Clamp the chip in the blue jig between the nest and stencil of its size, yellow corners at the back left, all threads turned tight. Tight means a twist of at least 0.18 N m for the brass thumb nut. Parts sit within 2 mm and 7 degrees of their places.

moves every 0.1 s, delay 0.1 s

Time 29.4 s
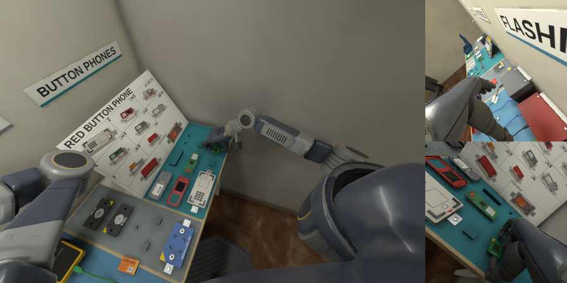C552 R503642352500600499402500520026t516519606i517576608m506544575r490540566l479539560e592592304 L382581214498600502536499593096t515512623i521394624m504394625r487393622l472396602e416578291 E481552

hold
Rt500505500i500495500
hold
Rt501504500i501495500
Ri501495500
Ri501495500
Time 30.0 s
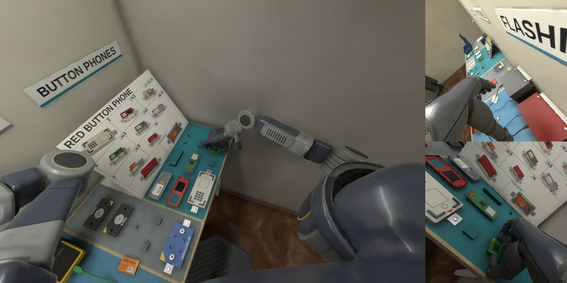C552 R503642352500600500402500520018t517523606i517569608m506544575r490540566l479539560e592592305 L382581214498600502536499593096t515512623i521394624m504394625r487393622l472396602e416578291 E481552

Rt500502500i500495500
Rt500503500i500497500
Rt500501499i500498499m500500499r500500499l500500499
Rt500503499i501496498m500500497r500500497l500500498
Rl501500497
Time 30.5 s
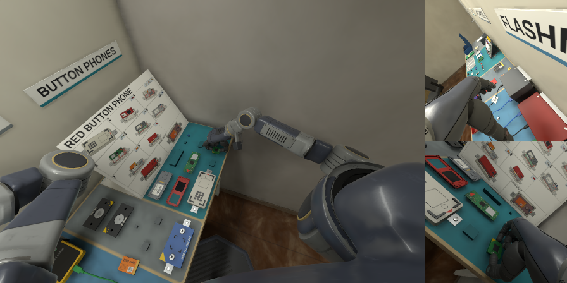C552 R503642352500600500402500520016t517524607i517567608m506544573r490540565l478539559e592592305 L382581214498600502536499593096t515512623i521394624m504394625r487393622l472396602e416578291 E481552

R501497499t500505499i501494498m500500497r500500497
R501492499t500505498i501493497m500500497r500500497l501501497
R500485499
R500477499501500501500t500506497m500500497r500500497l500500498
R500467498507502504500m500500497r500500497l500500498
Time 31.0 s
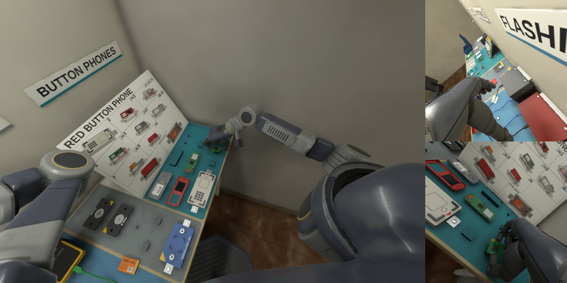C552 R503635352500600500402500520015t517524607i517567608m506544569r490540561l479540555e593590305 L382581214498600502536499593096t515512623i521394624m504394625r487393622l472396602e416578291 E481552

R501458497517506509500e519498480
R500456497523511513500m500500497r500501498l500501498
R499461497524515516500
R497467499521517518500
R495472501517518518500m500501498r499501499l500501499
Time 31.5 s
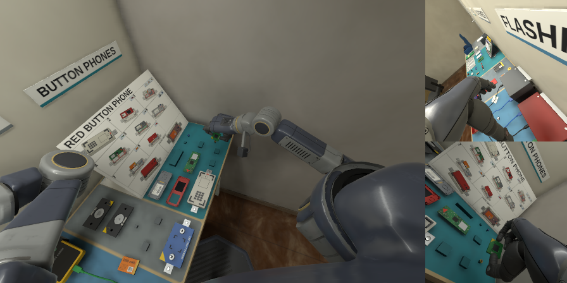C552 R502614353481590540413466535015t517525607i517567608m506544565r491541558l479541552e599598287 L382581214498600502536499593096t515512623i521394624m504394625r487393622l472396602e415578291 E481552

R494477502513516516500
R495483502510512513500
R497489502506507508500r500501499
hold
R500499500501500501500
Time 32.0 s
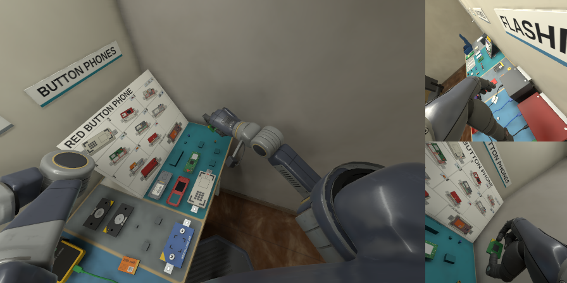C552 R500605355473577557430444543016t517525607i517567608m506545563r490542556l478542551e589614274 L382581214498600502536499593096t515512623i521394624m504394625r487393622l472396602e416578291 E481552

hold
R501500499500500500500
B499499502
B497498508
B494496516
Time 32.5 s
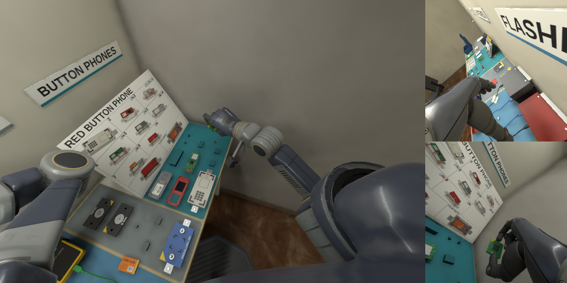C552 R500605355473577557430443543016t517525607i517567608m506545563r490542556l478542551e589614273 L382581214498600502536499593096t515512623i521394624m504394625r487393622l472396602e416578291 E481552

B491493525
B487490533
B484488540
B482486547
B480484554
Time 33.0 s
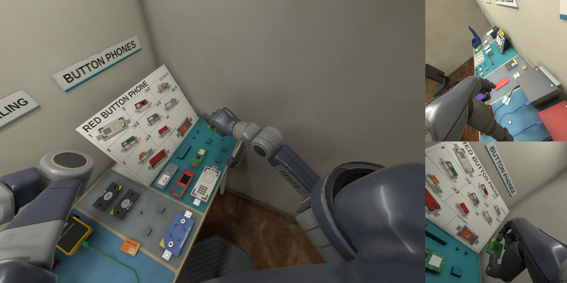C552 R500605355473577557430443543016t517525607i517567608m506545563r490542556l478542551e589614273 L382581214498600502536499593096t515512623i521394624m504394625r487393622l472396602e416578291 E481552

B478482560
B476480566
B475479571
B473477574
B472476576
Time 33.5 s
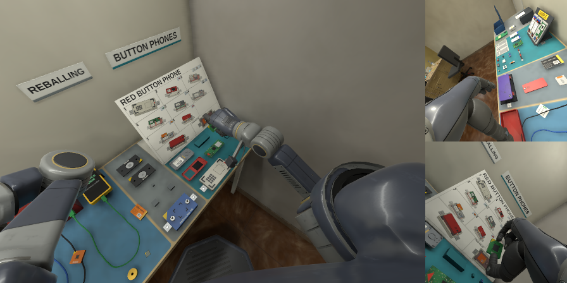C552 R500605355473577557430443543016t517525607i517567608m506545563r490542556l478542551e589614273 L382581214498600502536499593096t515512623i521394624m504394625r487393622l472396602e416578291 E481552

B471476579
B471476580
B471475581
B471475580
B472476578
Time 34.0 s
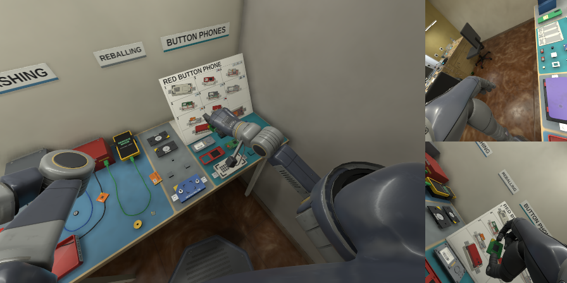C552 R500605355473577557430443543016t517525607i517567608m506545563r490542556l478542551e589614274 L382581214498600502536499593096t515512623i521394624m504394625r487393622l472396602e416578291 E481552

B473477576
B474478573
B475480569
B476481563
B478483558
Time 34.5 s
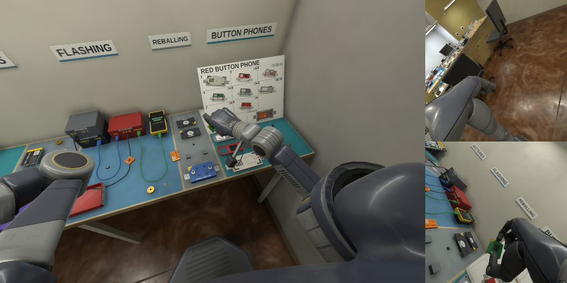C552 R500605356473577557430443543016t517525607i517567608m506545563r490542556l478542551e589614274 L382581214498600502536499593096t515512623i521394624m504394625r487393622l472396602e416578291 E481552

B481485552
B484487545
B486489538
B489491530
B492493522
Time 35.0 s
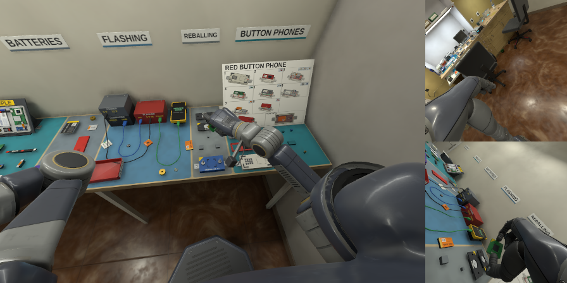C552 R500605356473577557430443543016t517525607i517567608m506545563r490542556l478542551e588614274 L382581215498600502536499593096t515512623i521394624m504394625r487393622l472396602e416578292 E481552

B495496513
hold
hold
hold
hold
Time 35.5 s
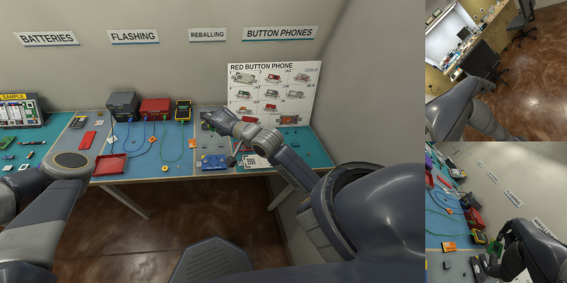C552 R500605355473577557430443543016t517525607i517567608m506545563r490542556l478542551e589614273 L382581214498600502536499593096t515512623i521394624m504394625r487393622l472396602e416578291 E481552

hold
R501489496
R501477493498502501500
R501466488492506502500
R501461484486510504500e491490543
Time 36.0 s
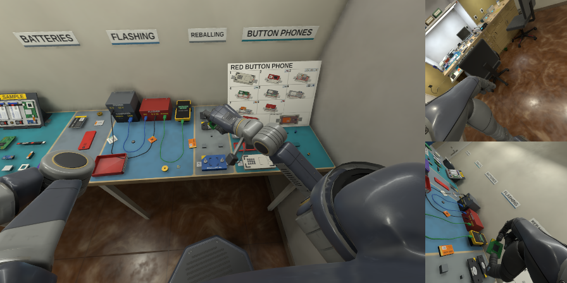C552 R500596353474580554432445549016t517525607i517567608m506545563r490542556l478542551e587613280 L382581214498600502536499593096t515512623i521394624m504394625r487393622l472396602e416578291 E481552

R502468482481515505500e489481554
R502479482476520505500e484477559
R502495483475523504500e478478552
R501511485475524503500e475485538
R501529486476524501500e476497520
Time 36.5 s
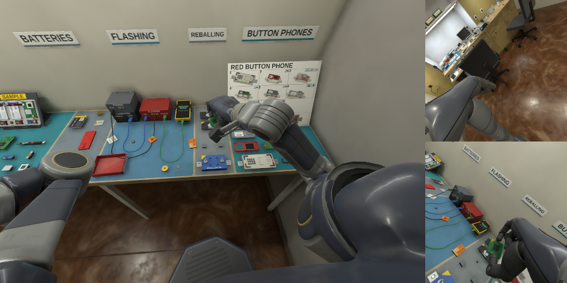C552 R501590342480595525463469588016t517525607i517567608m506545563r490542556l478542551e578603306 L382581214498600502536499593096t515512623i521394624m504394625r487393622l472396602e416578291 E481552

R501543488478523498500e479509503
R501552491482519497500e487520486
R501557493487513498500e496525472
R502558495492508498500e503526462
R501556497495505499500e504523459
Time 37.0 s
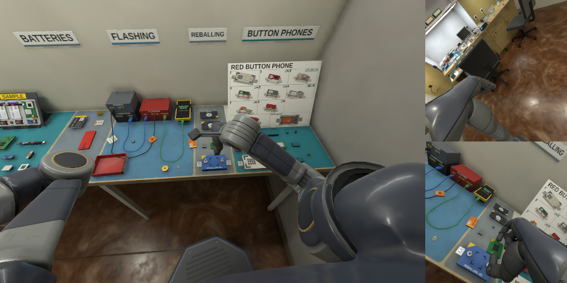C552 R501618337487599500492499600016t517525607i517567608m506545563r490542556l478542551e573614296 L382581214498600502536499593096t515512623i521394624m504394625r487393622l472396602e416578291 E481552

R500547498498503499500e504517463
R500536499e504511472
R500524499500500500500e503506482
R500514499
R500506499
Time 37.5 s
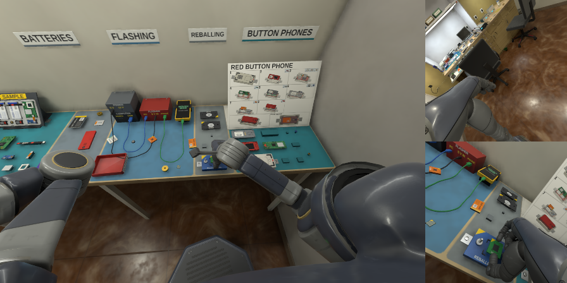C552 R501637337487599498495501600016t517525607i517567608m506545563r490542556l478542551e574620282 L382581214498600502536499593096t515512623i521394624m504394625r487393622l472396602e416578291 E481552

hold
hold
R501499499
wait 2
R500500500
R500501500
R500504500499499500500
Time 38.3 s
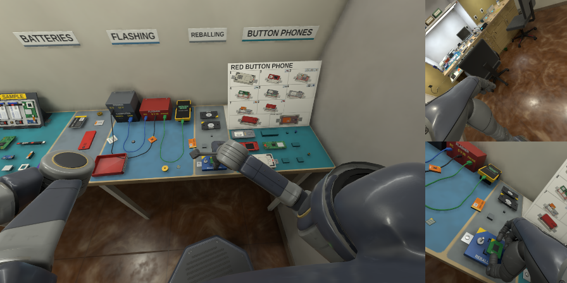C552 R501637337487599498495501600016t517525607i517567608m506545563r490542556l478542551e574620282 L382581214498600502536499593096t515512623i521394624m504394625r487393622l472396602e416578291 E481552

R500506499
R501505499
R501504500
hold
hold
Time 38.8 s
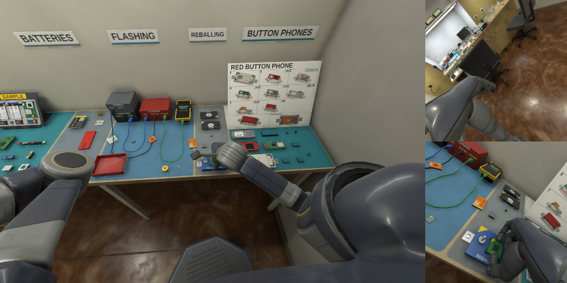C552 R501640337487599497494502600016t517525607i517567608m506545563r490542556l478542551e575620281 L382581214498600502536499593096t515512623i521394624m504394625r487393622l472396602e416578291 E481552

hold
Rt499503498i500496499
R501500499t500501500i500499500
Rt500498500i500501500
R501500499t500497500i500503500
Rt500495500i500505500
R500498499t499498500m500499504r500499502l500499501
R500494499i499503500m500499507r500498506l501497503
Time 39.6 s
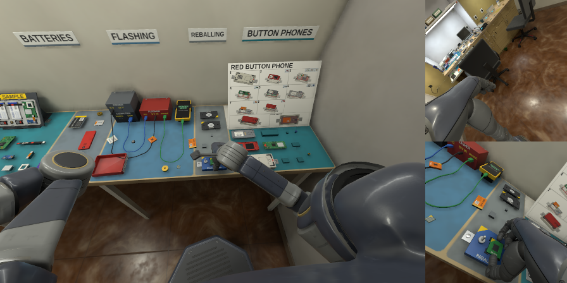C552 R501640337488599497494502600022t517521607i517571608m506545563r490542556l478542551e575620281 L382581214498600502536499593096t515512623i521394624m504394625r487393622l472396602e416578291 E481552

R500489499m500499507l501498505
R501482499t500501499m500500506l500499503
R500475499m500500504r500500502l500500502
R495462499500501500500m500500503r500500502l500500502e489488536
R488451497500503499500r500500502e481478556
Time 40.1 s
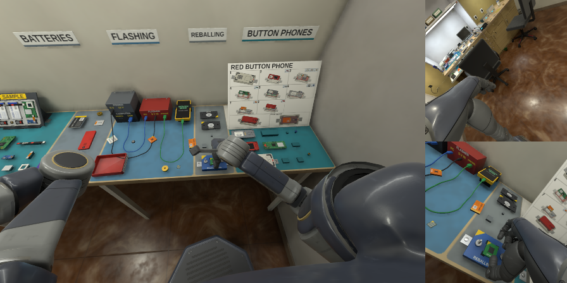C552 R501630337488599497494502600022t517521606i516573608m506543573r490540563l478539556e572617290 L382581214498600502536499593096t515512623i521394624m504394625r487393622l472396602e416578291 E481552

R477456496500504498500r500500502l501500502e473467565
R468466495500505497500r500500502e463463560
R460477493500506496500l500500502e460450559
R450491491501508495500l500500501e455437556
R448509492501509495500e450441540
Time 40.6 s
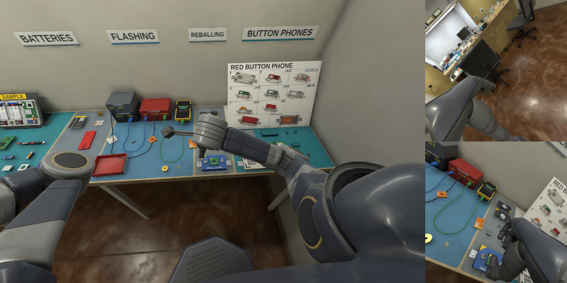C552 R484611335493600499504502600021t517522606i516573608m506543574r490540566l479539559e552592324 L382581214498600502536499593096t515512623i521394624m504394625r487393622l472396602e416578291 E481552

R453527493501508496500e453458521
R465540495500506497500e464484505
R479546497500504499500e479508494
R490542497500502500500e492516492
R497529498
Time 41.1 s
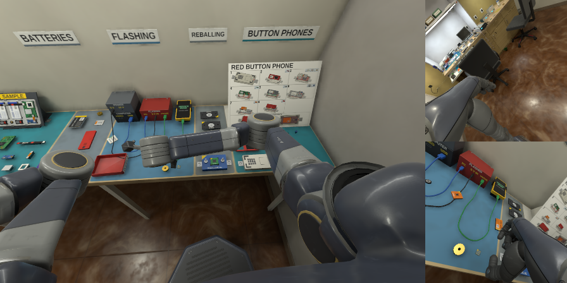C552 R465630332500600500516500599021t517522606i516573608m506543574r490540566l479539559e535585327 L382581214498600502536499593096t515512623i521394624m504394625r487393622l472396602e416578291 E481552

R500516499
hold
R501501499
hold
hold
hold
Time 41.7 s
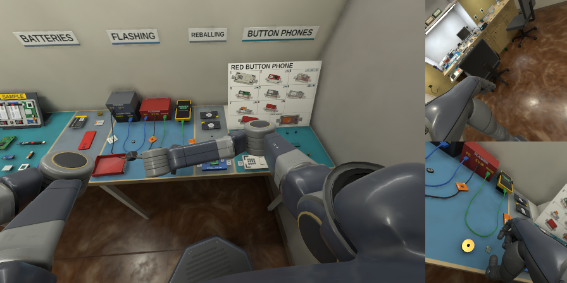C552 R464636332500600500516500599021t517522606i516573608m506543574r490540566l479539559e535588326 L382581214498600502536499593096t515512623i521394624m504394625r487393622l472396602e416578291 E481552

hold
R502499500
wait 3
R500507500t501505500i501495500
R500513500
R501516499i501495500
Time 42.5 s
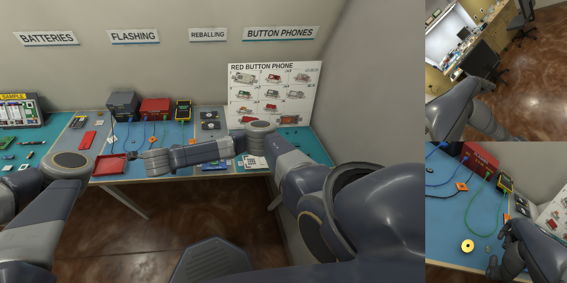C552 R464638332500600500516500599017t517524606i517570608m506543574r490540566l479539559e536589325 L382581214498600502536499593096t515512623i521394624m504394625r487393622l472396602e416578291 E481552

R501515500501501500500
R501512500t500501500
R501508499500500500500t499500499i500496498m500500499
R501504499t500499500i499500500m500501500
Rt500502499i500497499
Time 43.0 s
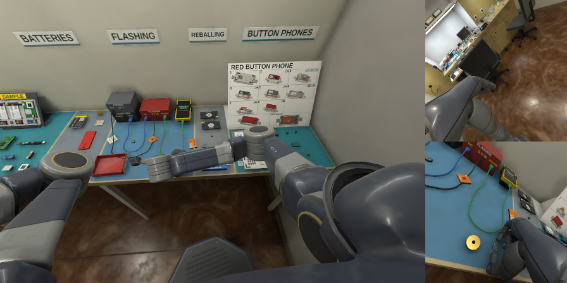C552 R464645333500600500517500599012t517527606i518565607m506543574r490540566l479539559e536592324 L382581214498600502536499593096t515512623i521394624m504394625r487393622l472396602e416578291 E481552

Rt500501501i499502501m500500501
Ri500502501
hold
R501502500t500499500i499503501
R501503500
Ri499503502
Rt500498501
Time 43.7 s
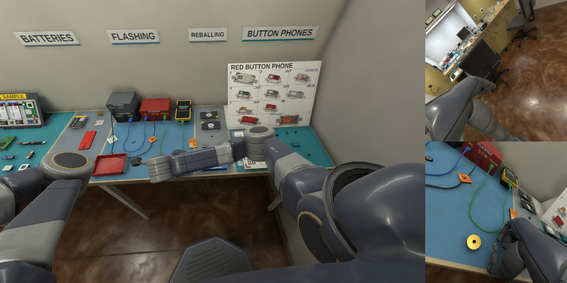C552 R464645333500600501517499599012t517528606i518565607m506544574r490540566l479539559e536592324 L382581214498600502536499593096t515512623i521394624m504394625r487393622l472396602e416578291 E481552

hold
Rt501498502
Rt501503501i500498502
Ri500497502
R501503499t500504500i500496501
Rt500504500i500495500
hold
Rt500503500i500495500
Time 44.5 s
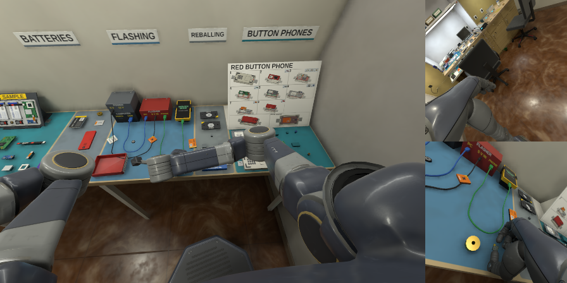C552 R464645333500600501517499599007t517531606i518563607m506543574r490540566l479539559e536592324 L382581214498600502536499593096t515512623i521394624m504394625r487393622l472396602e416578291 E481552

hold
Rt500503500i500495500
Rt500503500
hold
Rt500503500i500495500
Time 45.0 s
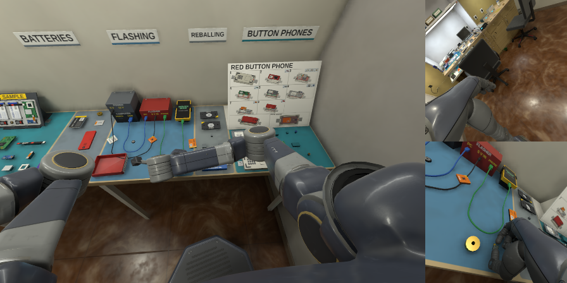C552 R464645333500600501517499599002t517534606i518560608m506543574r490540566l479539559e536592324 L382581214498600502536499593096t515512623i521394624m504394625r487393622l472396602e416578291 E481552

Rt500500499i500498499m500500499
Rt501502498i501496498m500500497r500500497l500500498
Rl501500497
R500502497m500500497r500500497
R500499497m500500497r500500497l501501497e498496502
R500494497
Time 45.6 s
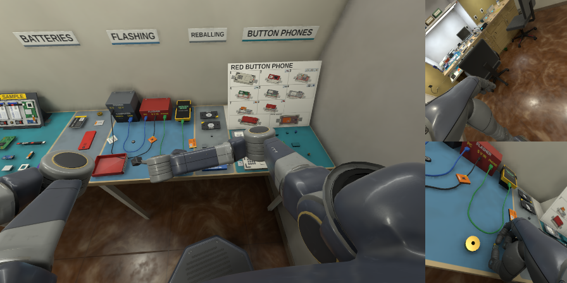C552 R464645333500600501517499599002t518534606i519559607m506544571r490540563l479539557e535591324 L382581214498600502536499593096t515512623i521394624m504394625r487393622l472396602e416578291 E481552

R500490499t500503499m500500497r500500497l500500498
R501489499m500500497l500500498
R501489499
R501489500t500504498m500501497r500501498l500501499
R501490500
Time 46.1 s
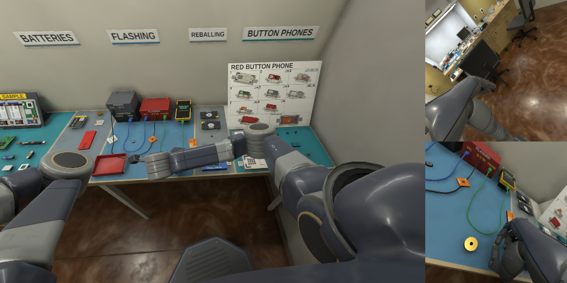C552 R464640333500600500517500599002t518534606i519559607m507544566r490540559l479540553e535589325 L382581214498600502536499593096t515512623i521394624m504394625r487393622l472396602e416578291 E481552

R501493499
Rr499501499l500501499
R501499499
hold
hold
R507492500503499503500
